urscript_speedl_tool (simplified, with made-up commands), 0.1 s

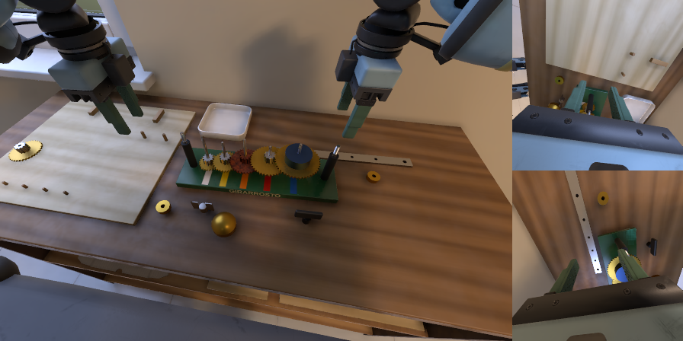R 174 253 325, 0 100 1, -12 1 -99, 72. L -241 253 319, 1 100 0, 12 0 99, 42. Base. Head 9 52. Camera 1195, 0 79 61, 100 0 0

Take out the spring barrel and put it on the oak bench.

right: speedl(in_tool([-0.173, 0.116, -0.039, 0.00, 0.00, 0.00]), a=5)
right: rq_move(87)
left: speedl(in_tool([0.000, 0.000, 0.000, 0.00, 0.00, 0.00]), a=5)
left: rq_move(158)
set_base([0.000, 0.000, 0.00])
set_head([0.00, 0.00])
